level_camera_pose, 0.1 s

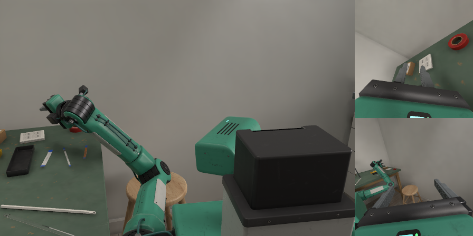R 589 280 990, -84 7 54, 54 -5 84, 110. L -457 364 1032, -74 26 62, 46 87 18, 35. Camera 1271, 0 35 94, 100 1 0
R647570498416507554554495584110 L386591508426526562546587518035

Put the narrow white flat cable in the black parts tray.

R647570497416507554554494584110 L385593506429536560558579521032
